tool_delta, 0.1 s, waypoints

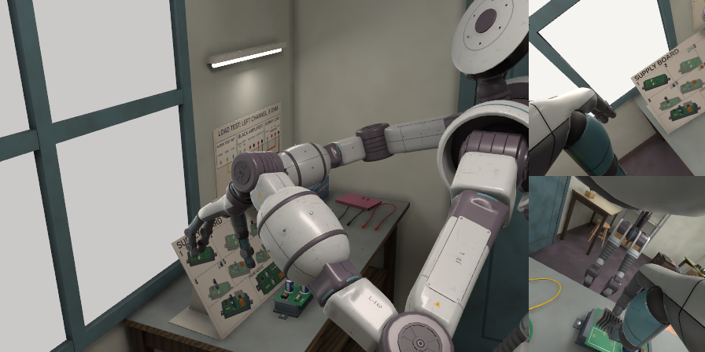R 83 772 1549, 8 100 -3, 85 -9 -52, 4, tips 22 41 153, 25 75 154, 9 56 79. L -112 563 1122, 0 100 0, 85 0 -53, 119, tips 21 14 152, 30 -130 154, 6 -130 154. Base. Camera 905, -1 32 95, 100 3 0

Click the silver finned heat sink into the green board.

R480501537501500495496t504521493i503479492m500499501 L501500500500500500500 B500500500
